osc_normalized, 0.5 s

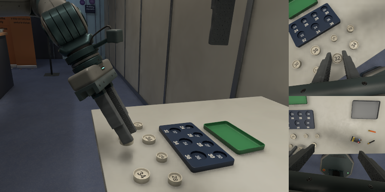R 597 87 285, 0 0 -100, 0 -100 0, 128. L 491 304 64, 48 -14 -87, -28 -96 0, 31. Camera 457 -109 294, 15 93 -32, 99 -15 4

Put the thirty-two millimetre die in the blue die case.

[0.000, 0.000, 0.000, 0.000, 0.000, 0.000, -1.00, 0.401, 0.265, 0.020, 0.000, 0.000, 0.000, 0.67]
